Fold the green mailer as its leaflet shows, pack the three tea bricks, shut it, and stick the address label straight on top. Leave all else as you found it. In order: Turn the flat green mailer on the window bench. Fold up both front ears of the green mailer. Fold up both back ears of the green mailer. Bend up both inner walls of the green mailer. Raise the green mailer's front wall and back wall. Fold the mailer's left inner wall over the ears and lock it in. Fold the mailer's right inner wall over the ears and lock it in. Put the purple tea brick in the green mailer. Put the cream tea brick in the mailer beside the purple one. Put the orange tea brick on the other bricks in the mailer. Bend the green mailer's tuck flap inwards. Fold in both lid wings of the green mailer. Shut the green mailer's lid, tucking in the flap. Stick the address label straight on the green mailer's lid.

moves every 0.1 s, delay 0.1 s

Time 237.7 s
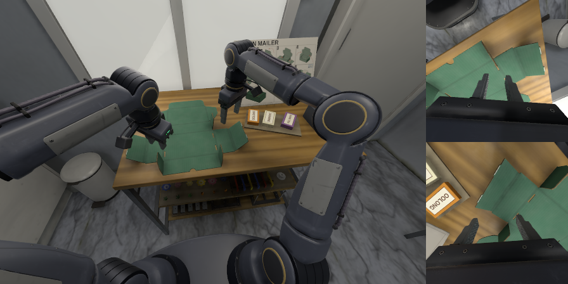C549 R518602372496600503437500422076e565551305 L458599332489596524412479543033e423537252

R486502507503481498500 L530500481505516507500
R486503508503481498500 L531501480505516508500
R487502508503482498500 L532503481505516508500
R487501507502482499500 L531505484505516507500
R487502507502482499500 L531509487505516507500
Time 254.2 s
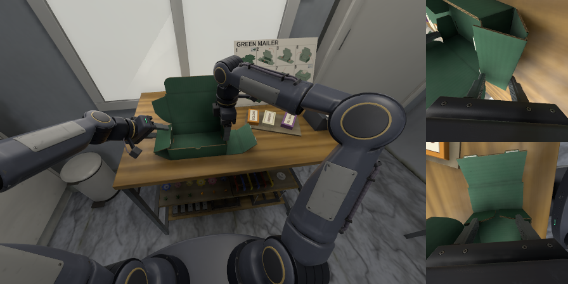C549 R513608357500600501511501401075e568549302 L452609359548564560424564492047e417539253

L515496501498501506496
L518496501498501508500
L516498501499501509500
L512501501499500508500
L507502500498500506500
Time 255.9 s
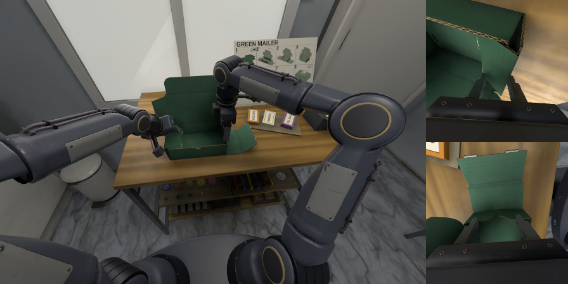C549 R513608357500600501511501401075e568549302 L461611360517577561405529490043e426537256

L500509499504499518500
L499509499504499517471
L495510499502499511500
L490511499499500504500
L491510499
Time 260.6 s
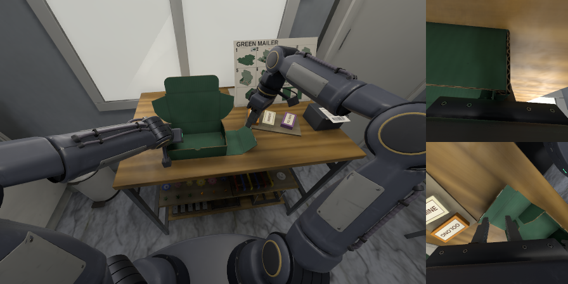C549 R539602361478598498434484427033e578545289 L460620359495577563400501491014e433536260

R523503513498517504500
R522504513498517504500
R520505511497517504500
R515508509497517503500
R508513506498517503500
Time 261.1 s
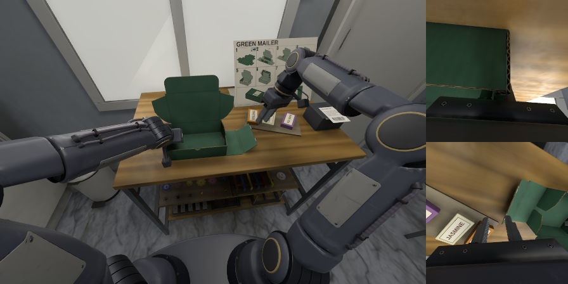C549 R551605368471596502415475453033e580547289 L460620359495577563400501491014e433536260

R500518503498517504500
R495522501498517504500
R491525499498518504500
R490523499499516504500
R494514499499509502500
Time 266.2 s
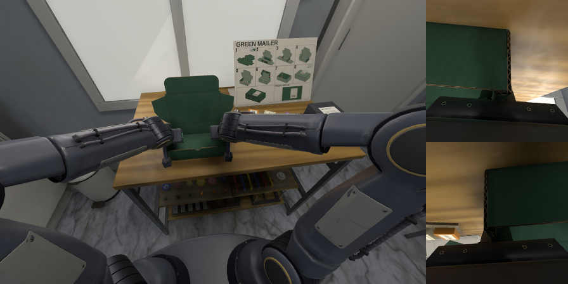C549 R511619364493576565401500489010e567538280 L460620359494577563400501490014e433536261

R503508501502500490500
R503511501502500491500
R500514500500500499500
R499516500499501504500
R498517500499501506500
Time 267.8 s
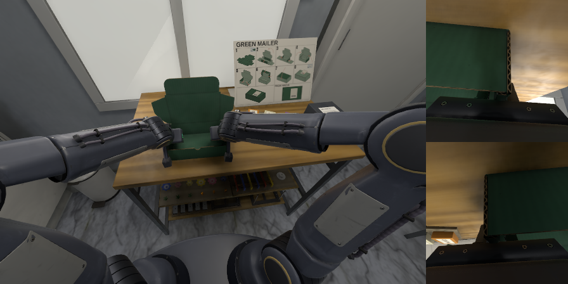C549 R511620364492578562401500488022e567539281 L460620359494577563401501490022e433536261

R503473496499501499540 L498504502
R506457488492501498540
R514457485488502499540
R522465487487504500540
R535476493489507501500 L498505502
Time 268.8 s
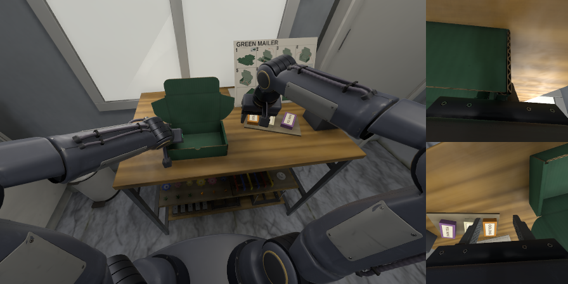C549 R541598361500594534401496510064e574538269 L459620359494577564401501490022e433536261

R545501523491510501500
R545501524491511501500
R544501524491511501500
R545502525491511501500
R543505524491510502500e504519540
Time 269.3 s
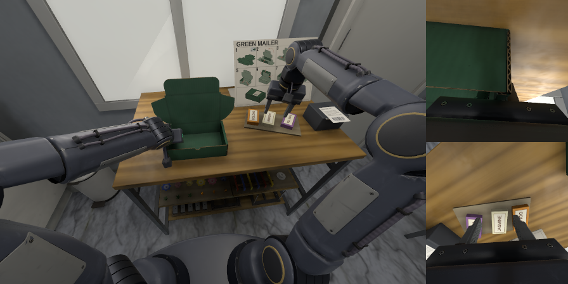C549 R565598373502599517404497529064e573541283 L459620359494577564401500490022e433536260

R544509524491510502500
R542514522492510501500
R538517521492510501500
R522511512495506500500
hold
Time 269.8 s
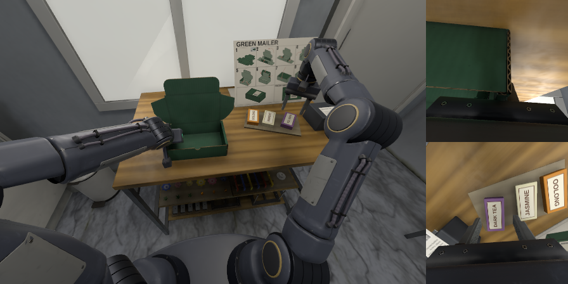C549 R587605385500600500411500547064e575555306 L459620359494577564401501490022e433536260

hold
hold
R499499500
hold
R500509501500501500500
R501528502
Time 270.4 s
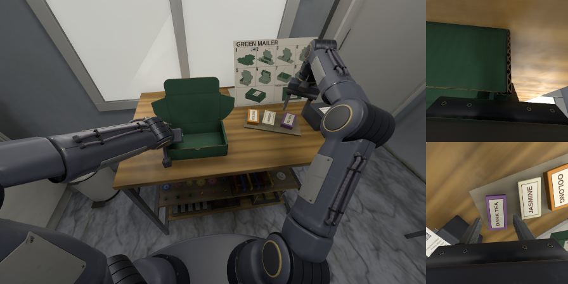C549 R588605385500600500412500547064e575557309 L459620359494577563401501490022e433536260

R502537501500502500500
R501533500
R499520499501500500500
R499508499
hold
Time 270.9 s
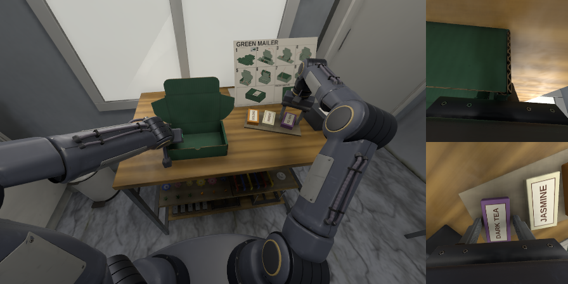C549 R589620386500600500413500549064e577558308 L459620359494577563401501490022e433536260

hold
R499499499500500500497 L498505502503500501508
hold
hold
R500499500
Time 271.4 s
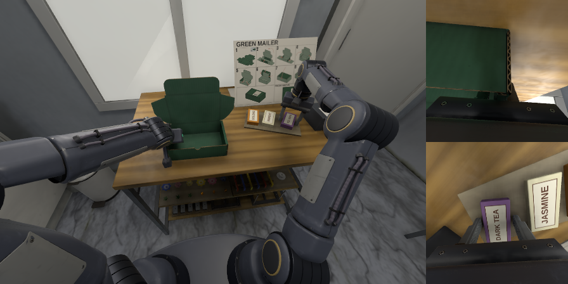C549 R589621386500600500413500549064e577558308 L460620359494577564401500490022e433536260

R500499500500500500497
hold
R499499499500500500497
hold
R499499499500500500497
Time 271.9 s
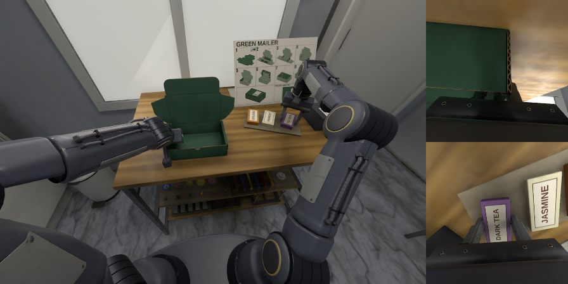C549 R589621386500600500413500549055e577558309 L460620359494577564401500490030e433536260

hold
R500499499500500500497
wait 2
R499499500
R499487500500499500500 L498501500
R499466500500498500500 L498494498503499500500
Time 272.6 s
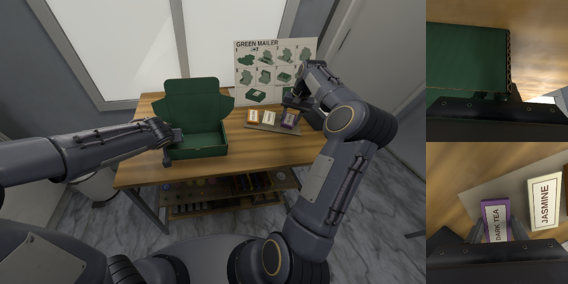C549 R589620386500600500413500549051e577558309 L459620359494577564400500490030e433536260

R496450496501496500500 L498479492499498500500
R490448492501493500500 L499461485492498499500
R479460486500492500500 L498457481487499496500
R466480479499492500500 L494463483488499492500
R457493474500492500500 L489470488491497488500
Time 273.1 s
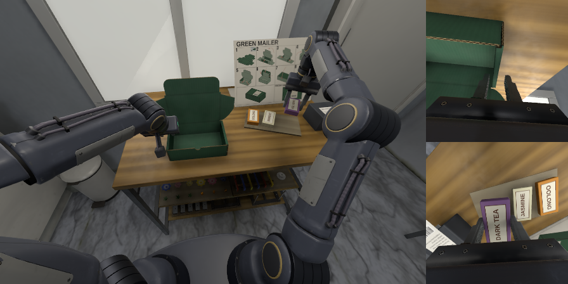C549 R582598382500600500408500539051e574554306 L458605352495585553401502487030e428536254

R453498471500493500500 L484476492494495485500
R454500471500493500500 L482482495495494483500
R454500471500493500500 L481485496496494483500
R454500472500493500500 L480485496496493483500
R454500472500493500500 L479486496496493483500
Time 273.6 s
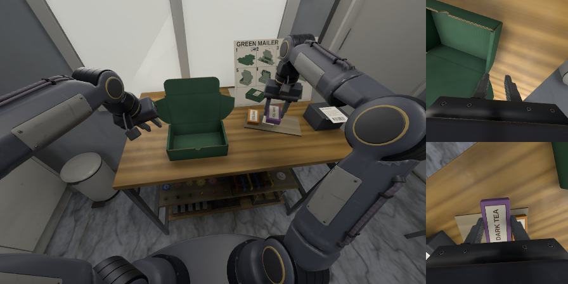C549 R558598367500600501403500526051e571544291 L450594349516589544407529476030e423537248

R454500474500493501500 L480487496496494483500
R452500476499493501500 L481486497496494483500
R450501482499493500500 L485487500495493483500
R448502487500493500500 L490488503494493483500
R449502492500493501500e487503514 L496490503493494485500
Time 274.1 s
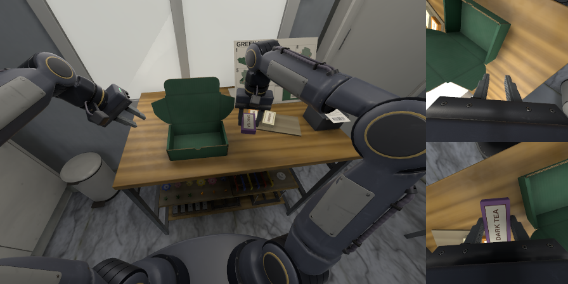C549 R531599356501600500401501513051e568540285 L440587349539583539425553461030e421537247

R448502494500493501500e484505519 L500492502490494487500
R448502495500493500500 L502495502488494488500
R448502495500493500500 L503495503488494488500
R446503495500493500500 L504494504487494488500
R448503495500493501500 L506494504487494488500
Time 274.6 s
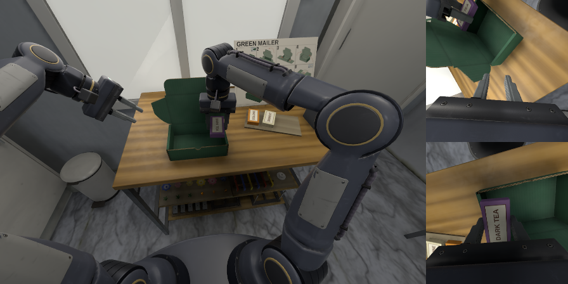C549 R503600353501600500400501500051e557542294 L440583350555579528444559442030e422538256

R448502495500493501500 L507494505487494487500
R448502495500493500500 L508493505488494488500
R460502496501495500500 L508493506488494488500
R482501497 L508494506488494488500
R497499499 L510493507487494488500
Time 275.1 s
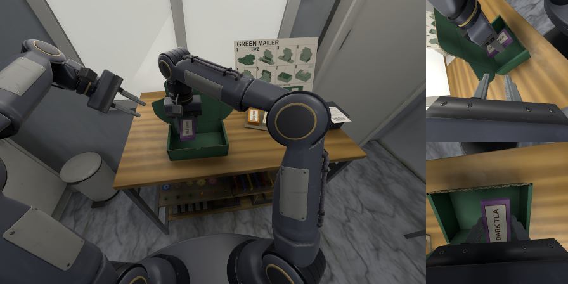C549 R478602351501600500401501488051e540547303 L444579354569570517466553423030e423540267

L510493507487494488500
L509493507487494487500
L508493507488494487500
L508492507488494488500
L509492507488494488500
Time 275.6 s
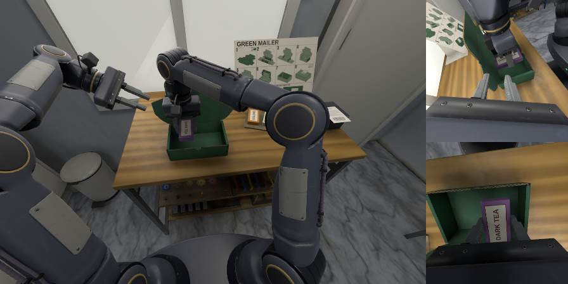C549 R478602351500600501401500489051e539547303 L448576358583555510486538409030e422544276

L508493507488494488500
L508492507487494487500
L508492508488494488500
L508492508488494488500
L508492508487494488500
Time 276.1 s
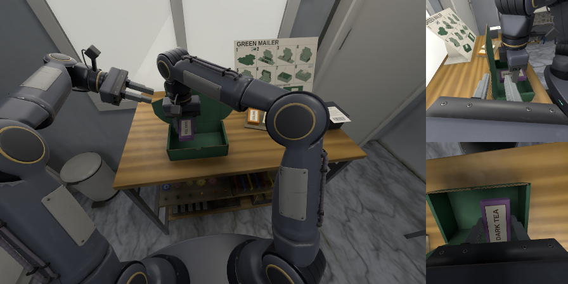C549 R478602351500600501401500489051e540547303 L452572363592537509503516401030e421547282

L508492508488494488500
L506493507491495490500
hold
L501499500499500499500
hold
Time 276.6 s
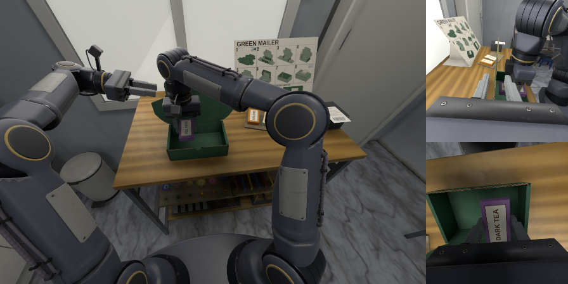C549 R478602351500600501401500489051e540547302 L455569366596524511512499401030e420549284

hold
hold
hold
L502499498
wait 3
R501517501
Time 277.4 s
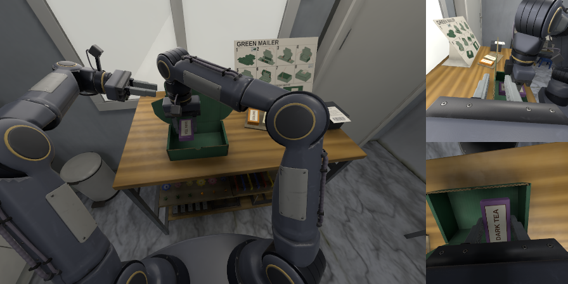C549 R478602351500600501401500489051e539547303 L455569366596524511512499401030e420549284

R501534502
R502539502
R501534501500501501500
R501526500
R501518500500500500508
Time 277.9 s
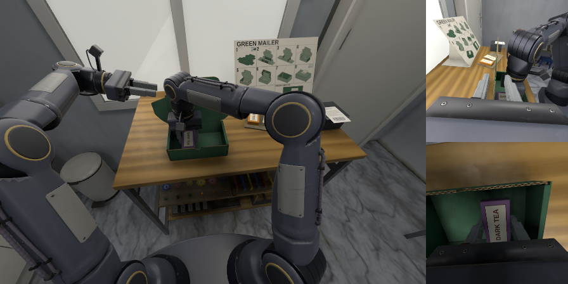C549 R478619352500600500401500489051e540549305 L455569366596524511512499401030e420549284

R501508500
hold
hold
hold
hold
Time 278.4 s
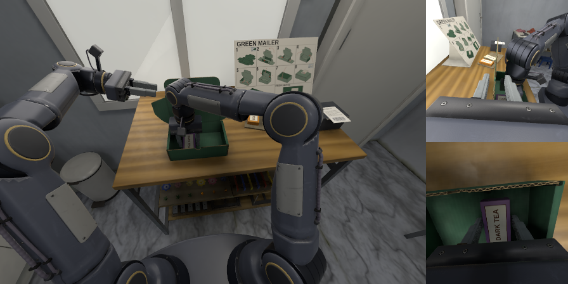C549 R478622352500600500401500489059e540550306 L455569366596524511512499401030e420549284

R500496499
R500477498
R502457497
R507448497
R515454498500502500503
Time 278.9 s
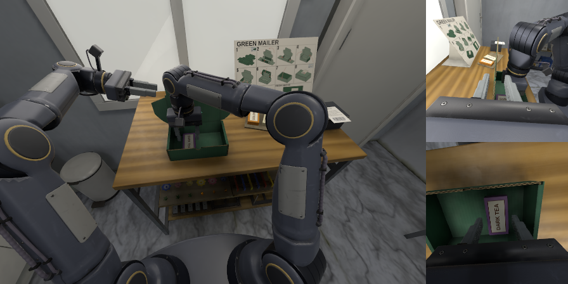C549 R478610352500600500401500489059e540548304 L455569366596524511511499401030e420549284

R531471501500504500500
R546487502500506500500
R554496503499507500500e535493488
R555498502499507500500
R552499502500506500500
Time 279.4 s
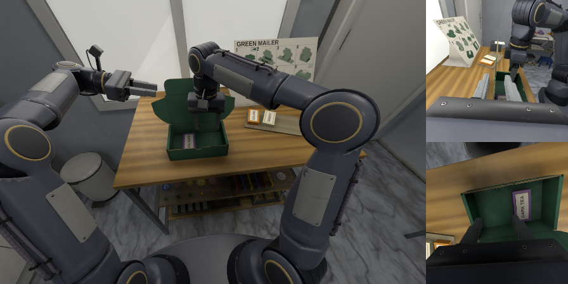C549 R499599353499600500400499499062e552543297 L455569366596524511511499401030e420549284

R553498503500506500500
R553498503500506499500 L501499499
R553498503500507499500
R552498506500507500500
R550499512500507500500
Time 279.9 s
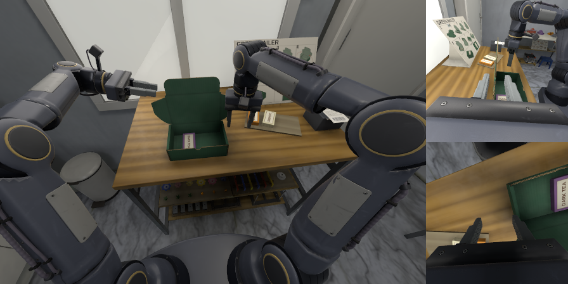C549 R528598355500600500401500511062e566541287 L455569366596524511511499401030e420549284

R545499522500507499500
R540499531500507499500
R536500537500507500500
R533501539500506500500
R533504541500506499500
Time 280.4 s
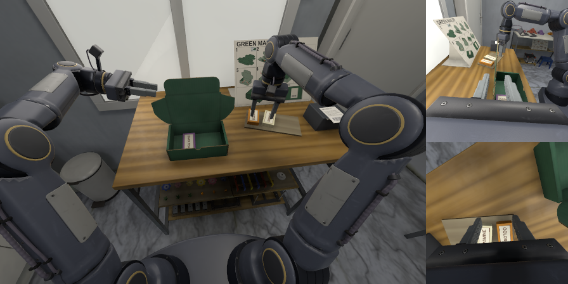C549 R551598370499600500403499524062e569544292 L455569366596524511512499401030e420549284

R532508539501507499500
R531514538501507500500
R528517534501506500500
R517512521
hold
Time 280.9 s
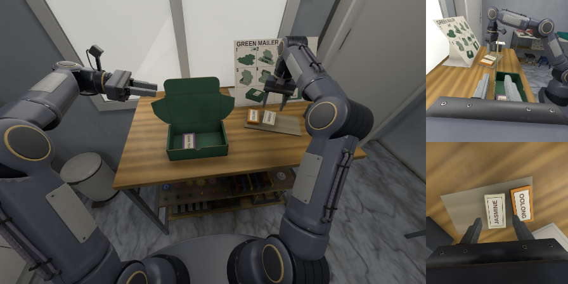C549 R567605390500600500406500535062e568557311 L455569366596524511512499401030e420549284

hold
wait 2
R500499499
hold
L499500499
hold
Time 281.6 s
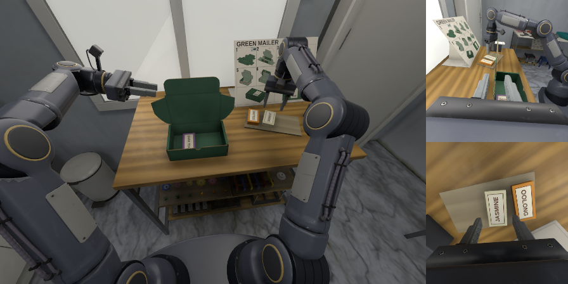C549 R568605391500600500406500535062e568558313 L455569366596524511511499401030e420549284

hold
hold
R500518498500501500500
R500536498
R500537498
R500527498
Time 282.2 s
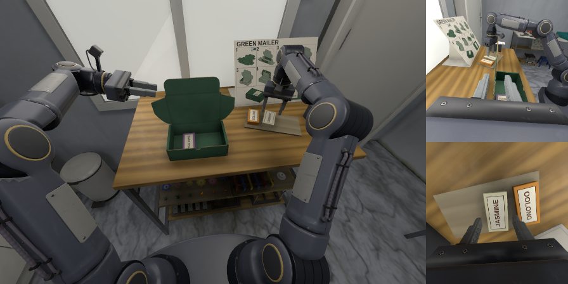C549 R568613390500600500407500536062e569558312 L455569366596524511512499401030e420549284

R500514499 L500499499
R500504499
hold
R500499499500500500497
hold
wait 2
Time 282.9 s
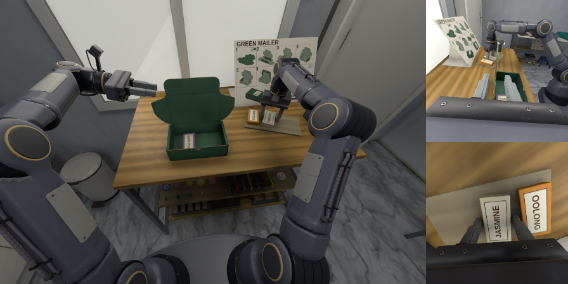C549 R568621390500600500407500536062e570558312 L455569366596524511512499401030e420549284

hold
R500499499500500500497
hold
R500499499500500500497
hold
